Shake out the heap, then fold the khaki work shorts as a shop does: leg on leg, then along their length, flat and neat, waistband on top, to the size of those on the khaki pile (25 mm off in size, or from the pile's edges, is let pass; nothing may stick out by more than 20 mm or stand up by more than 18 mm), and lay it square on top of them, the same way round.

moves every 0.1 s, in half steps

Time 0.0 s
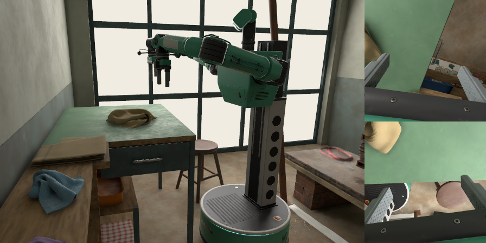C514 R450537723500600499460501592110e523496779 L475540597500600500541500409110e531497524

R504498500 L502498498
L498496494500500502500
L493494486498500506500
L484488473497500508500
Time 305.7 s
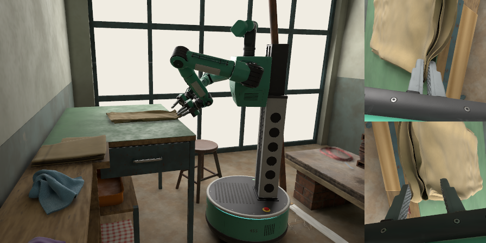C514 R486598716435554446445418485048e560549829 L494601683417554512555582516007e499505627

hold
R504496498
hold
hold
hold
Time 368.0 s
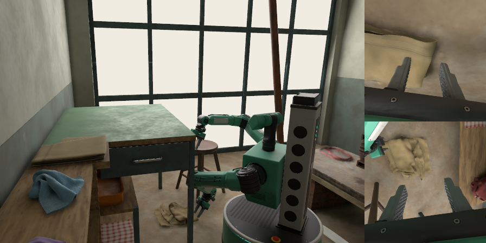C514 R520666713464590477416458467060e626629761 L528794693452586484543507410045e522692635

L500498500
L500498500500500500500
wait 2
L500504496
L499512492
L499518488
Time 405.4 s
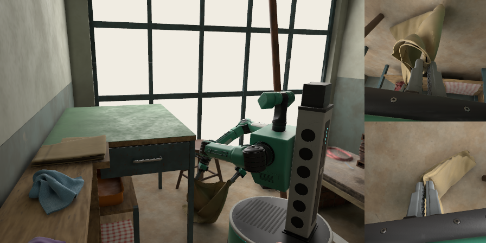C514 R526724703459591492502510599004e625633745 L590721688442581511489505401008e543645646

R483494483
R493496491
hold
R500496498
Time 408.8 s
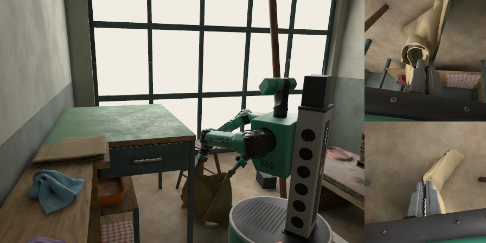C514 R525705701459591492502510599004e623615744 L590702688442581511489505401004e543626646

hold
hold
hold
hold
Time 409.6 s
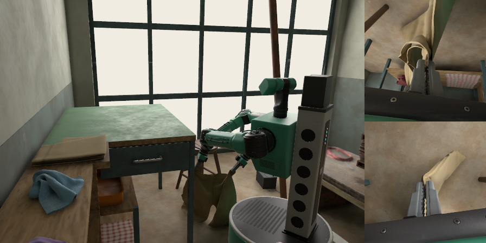C514 R525705701459591492502510599004e623615744 L590702688442581511489505401004e543626646

hold
hold
hold
hold
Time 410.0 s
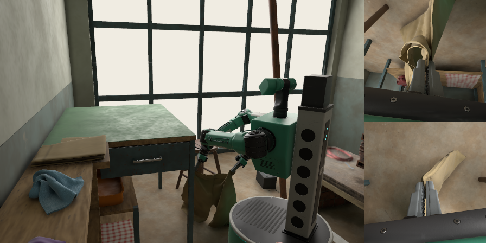C514 R525705701459591492502510599004e623615744 L590702688442581511489505401004e543626646

hold
hold
hold
hold
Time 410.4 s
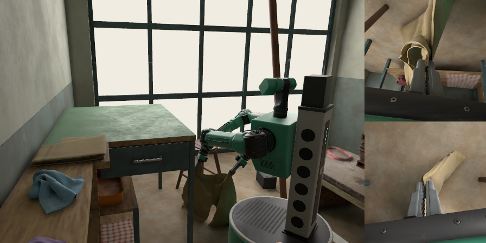C514 R525705701459591492502510599004e623615744 L590702688442581511489505401004e543626646

hold
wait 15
R500496498 L500494498
R500490498 L500490498
R500482498e498486500 L500484498e500486500
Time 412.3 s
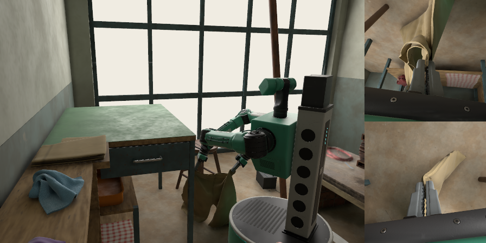C514 R525704701459591492502510599004e623614744 L590701688442581511489505401004e542626646

R500476500e498478498 L500476500e500476500
R500468500e498472498 L500468500e500470500
R502466498e498470500 L500466498e500468500
R502458498e500466500 L500460498e498464500
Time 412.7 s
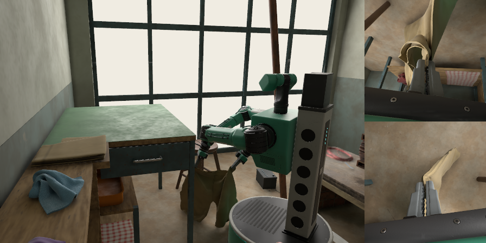C514 R525697701459591492502510599004e623608744 L590695688442581511489505401004e542620646

R500452498e500462500 L500452498e498460500
R500454500e500464500 L500452498e498460500
R500460498e500468500 L500458498e500464500
R500462498e498468500 L502462498e500466500
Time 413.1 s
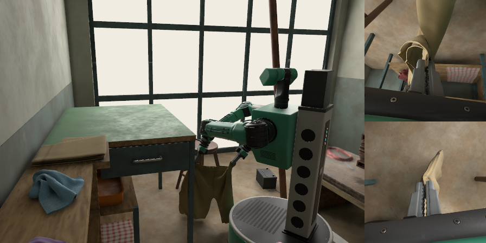C514 R525688701459591492502510599004e623600744 L590685688442581511489505401004e542611646

R500466498e498470498 L502468498e500470500
R500464498e498470500 L500466498e500468500
R500468498e498472500 L500468500e500470498
R500460500e500466500 L500460500e500464498
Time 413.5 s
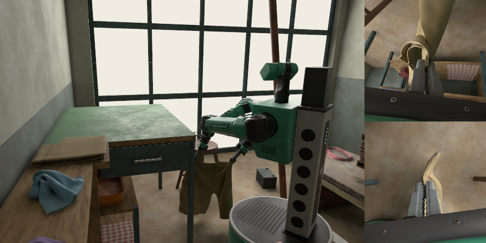C514 R525681701459591492502510599004e623593744 L590679688442581511489505401004e542604646

R500456500e498460498 L500456498e500458500
R500454498e498460500 L500456498e500458500
R500460498e498464498 L502460498e500462500
R500458498e498464500 L502456498e500460500
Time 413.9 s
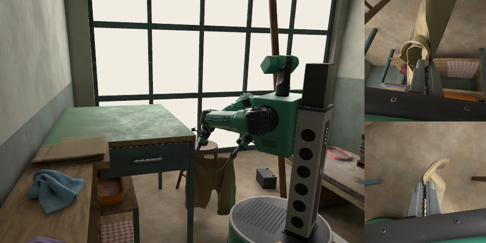C514 R525673702459591492502510599004e623584744 L590670688442581511489505401004e542596646

R500460498e498466500 L500460498e498464498
R500456498e500462500 L500458498e498460498
R500454498e500458500 L500454498e498456500
R500458498e498464500 L500460498e500462500
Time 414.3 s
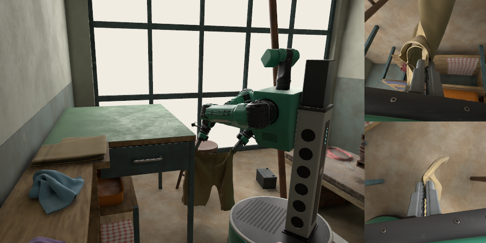C514 R525664701459591492502510599004e623575744 L590661688442581511489506401004e542587646

R502462498e498468500 L500462498e500466498
R500458500e500462500 L500456498e500460498
R500450498e498456500 L500450498e498452500
R500456496e498462500 L500456498e498460500
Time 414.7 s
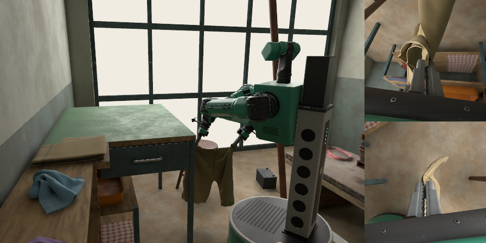C514 R525655701459591492502510599004e623567744 L590652688442581511489506401004e542578646

R500466498e498470498 L500466498e500468500
R500466500e498470498 L502466498e500468498
R500456498e498462500 L502458498e502458500
R500452498e498458500 L500454498e500456500
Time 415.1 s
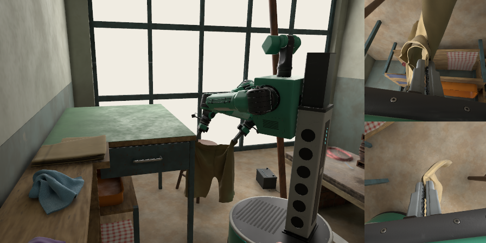C514 R525647701459591492502510599004e623559744 L590644688442581511489505401004e542570646

R502456498e498462500 L500456498e498460498
R502456498e498462500 L500454498e498460498
R500452498e498458500 L500452498e498456500
R500460498e498466498 L500462498e500462500
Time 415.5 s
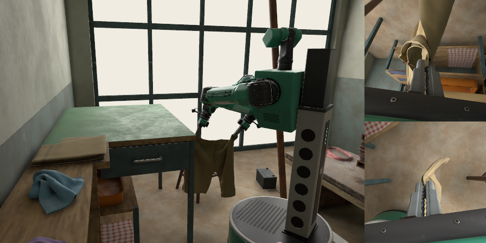C514 R525638702459591492502510599004e623550744 L590635688442581511489505401004e542561646

R500462498e498466498 L500462498e500462500
R500458498e498462498 L500456498e500460500
R500454498e498462498 L502456498e498460500
R500460496e498466498 L502460498e498464500
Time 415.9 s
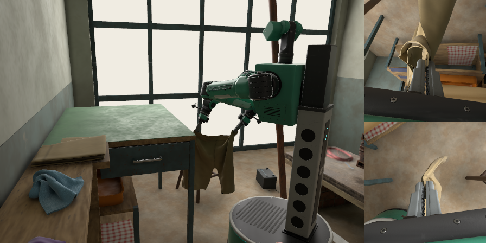C514 R525630702459591492502510599004e623542744 L590627688442581511489505401004e542553646

R500466498e498472498 L500466498e500468498
R500458498e498464500 L500458498e498462498
R502454498e498460500 L500456498e498458498
R500452498e498458500 L500452498e498454500
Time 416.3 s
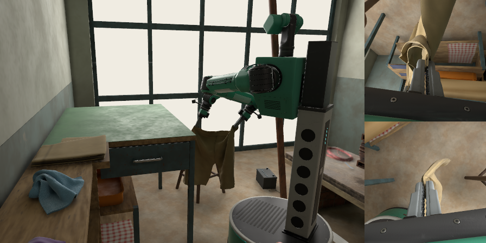C514 R525622702459591492502510599004e623533744 L590619688442581511489505401004e542545646

R500460498e498466498 L500460496e498462500
R500464498e498470498 L500464498e498466500
R502466496e498472498 L500468498e500470498
R502460498e498464498 L502460498e500462498
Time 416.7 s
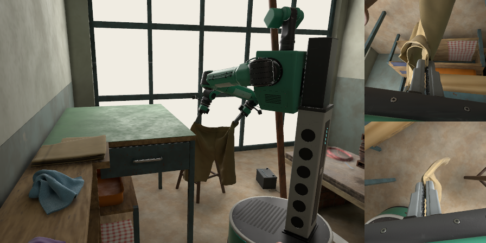C514 R525614701459591492502510599004e623526744 L590612688442581511489505401004e542537646

R500456498e496460498 L502456496e500458500
R500458498e496464498 L500458498e498460500
R500466496e498470498 L500466498e498466498
R500472498e496472498 L500472498e500470498
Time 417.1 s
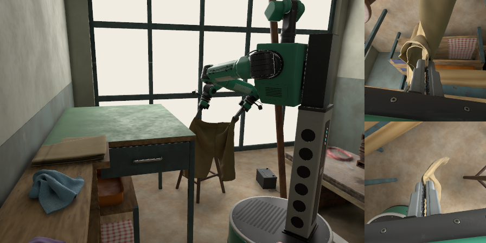C514 R525607702459591492502510599004e623518744 L590604688442581511489505401004e542529646

R500478498e496480498 L500478496e500478498
R500486498 L500486496e500486500
L500492498e500496500
hold
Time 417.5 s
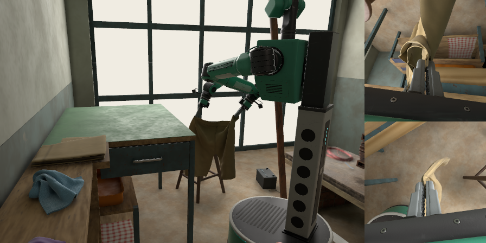C514 R525605702459591492502510599004e623515744 L590602688442581511489505401004e543526646

hold
hold
hold
hold
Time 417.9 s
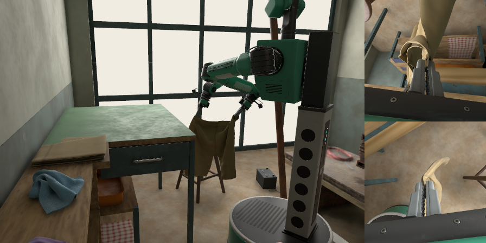C514 R525605702459591492502510599004e623515744 L590602688442581511489505401004e543526646

R502494496
R502488496e498494500 L500488498e498490500
R500478498e498482498 L500478498e498480500
R500466498e496472498 L502466496e498468500
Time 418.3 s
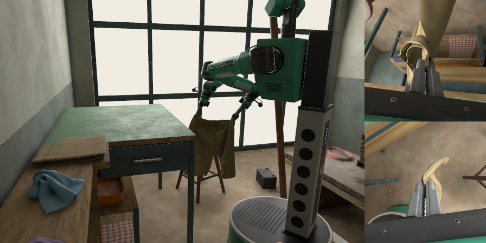C514 R525602702459591492502510599004e623513744 L590599688442581511489505401004e542524646

R500456498e498466500 L502458496e498462500
R500452496e500464500 L500454498e496462498
R500450498e500460500 L500450498e496458498
R500454498e498460498 L500454498e498456500
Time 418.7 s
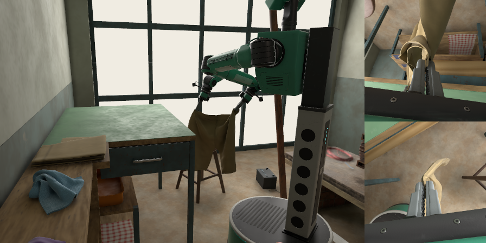C514 R525592702459591492502510599004e623504744 L590589688442581511489505401004e542516646

R500460498e498464498 L500460496e500460500
R502458496e498462498 L500456496e498460498
R500454496e498460498 L500452498e498456498
R500448498e498456500 L502450498e498452500
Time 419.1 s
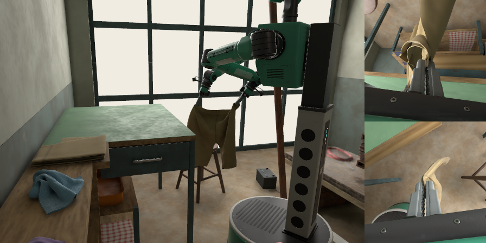C514 R525583702459591492502510599004e623495744 L589580688442581511489505401004e542507646

R500456498e498462498 L502458496e500458500
R502458498e498462498 L500458496e498460500
R502464496e498466498 L500462498e498464498
R500456496e498462498 L500456498e498460498
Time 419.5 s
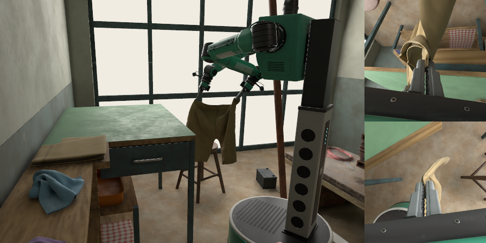C514 R525575702459591492502510599004e623486744 L590572688442581511489505401004e542498646

R500450496e498458498 L500452496e498454500
R500452498e498460498 L500454496e498456500
R500460498e498464498 L502458498e500462500
R500458498e498464498 L502458498e500462500
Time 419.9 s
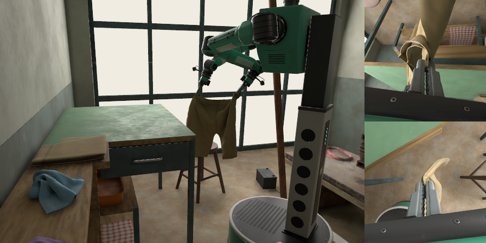C514 R525566702459591492502510599004e623478744 L590563688442581511489505401004e542489646

R500460496e498464498 L500460498e498462500
R500464496e498468498 L500464496e498466498
R502462496e498466498 L500462496e498462498
R500460496e498462498 L500460496e500458498
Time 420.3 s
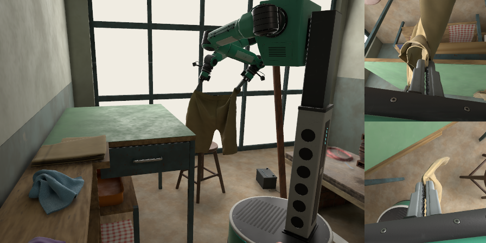C514 R525558702459591492502510599004e623470744 L590555688442581511489505401004e542481646

R500466496e496468498 L500466498e500464500
R500478496e496482498 L502480498e500478500
R500490498
hold
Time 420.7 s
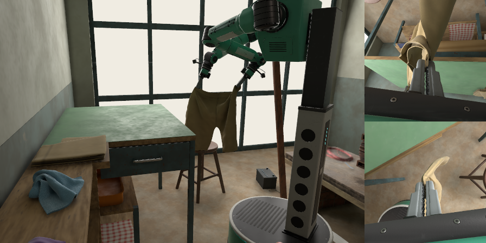C514 R525555702459591492502510599004e623465744 L590552688442581511489505401004e543476646

L500496496
hold
hold
hold
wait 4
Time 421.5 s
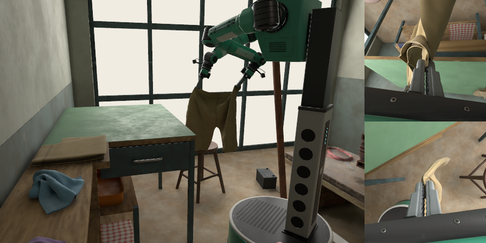C514 R525555702459591492502510599004e623465744 L590552688442581511489505401004e543476646

R500492498500502500500 L496492494502502498500
R500486498500504502500 L493488487502506496500
R496478498500504502500 L485480479502506496500
R494472498498504502500 L480474473502506496500
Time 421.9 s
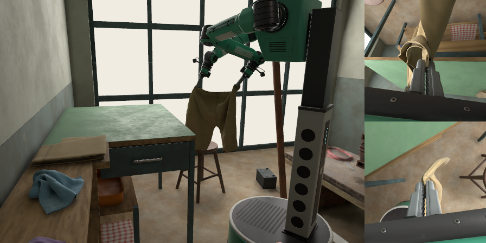C514 R525553702458591492504510599004e623464744 L588550686444582513486507401004e539474644

R494462500498504502500 L472466466504506496500
R494456502498504502500 L465458460504506496500
R492450501498504502500 L459452453502506498500
R490446501e502472502 L455448449502506498500e443438458
